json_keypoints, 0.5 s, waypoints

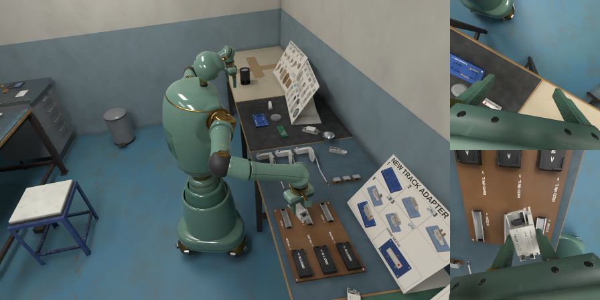R 236 -627 119, 8 0 -100, -100 -2 -8, 39. L 421 439 214, 0 -1 -100, 0 100 -1, 110. Base. Camera -261 -1237 1055, 26 74 -62, 91 -40 -10
{"right": {"points": [227.0, -628.0, 238.9, 265.5, -627.0, 121.4, 206.5, -627.9, 117.0]}, "left": {"points": [421.4, 439.3, 334.3, 421.4, 503.6, 213.9, 421.3, 373.6, 214.6]}, "base": [0.0, 0.0, 0.000]}

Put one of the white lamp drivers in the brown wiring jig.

{"right": {"points": [161.2, -749.3, 218.8, 190.6, -756.7, 100.9, 151.7, -747.2, 97.5]}, "left": {"points": [421.4, 438.2, 332.8, 421.4, 503.3, 212.9, 421.4, 373.3, 212.8]}, "base": [0.2, 0.2, 0.000]}
